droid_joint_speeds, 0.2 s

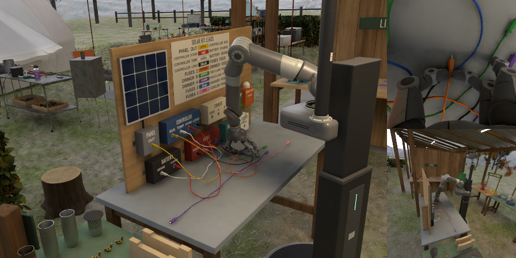R joints -42 63 -26 111 27 13 134, 533 65 12, 12 -28 -95, -75 -65 9, 5, tips 0 -17 159, 30 95 176, 0 11 160, -30 106 171. Torso joints 897. Base. Camera -923 1364 851, 78 -53 -33, -57 -82 -4

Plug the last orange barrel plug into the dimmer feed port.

[0.00, 0.00, 0.00, 0.00, 0.00, 0.00, 0.00, 1.00, 0.000, 0.000, 0.000, 0.000, 0.000, 0.000, 0.000, 0.000, 0.000, 0.000, -0.017, 0.005, 0.000, 0.000, 0.000, 0.00]
